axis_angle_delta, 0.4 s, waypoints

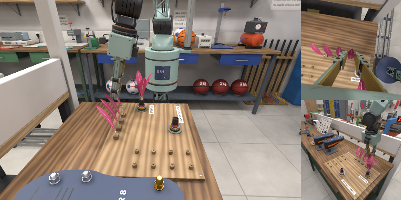R 763 -237 127, 0 -23 -97, -100 1 0, 31. Camera 1383 -77 411, -89 -1 -46, -2 100 0

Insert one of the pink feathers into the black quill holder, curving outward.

position: 0.0 0.1 1.9; gripper: 3.1
